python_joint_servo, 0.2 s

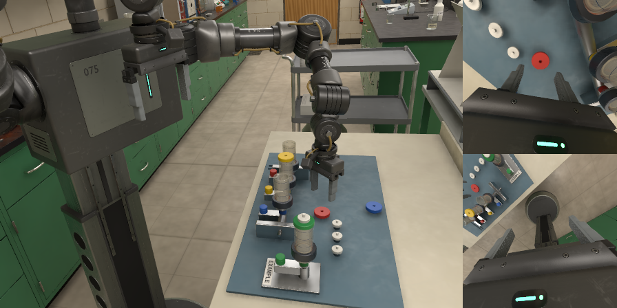R joints 135 8 -85 124 -69 42 -144, 315 -33 494, 0 0 -100, 0 -100 0, 110. L joints 88 51 -120 104 -59 -8 -149, 454 383 97, 0 0 -100, -94 34 0, 62. Torso joints 844. Camera 873 -485 738, -58 67 -46, 78 62 -9
right.servo_j([2.360, 0.148, -1.491, 2.167, -1.211, 0.735, -2.521])
right.gripper.move(0.110)
left.servo_j([1.538, 0.888, -2.101, 1.816, -1.036, -0.146, -2.597])
left.gripper.move(0.062)
torso.move(0.844)

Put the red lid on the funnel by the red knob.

right.servo_j([2.359, 0.149, -1.491, 2.169, -1.210, 0.735, -2.520])
left.servo_j([1.482, 0.863, -2.134, 1.767, -0.957, -0.176, -2.626])
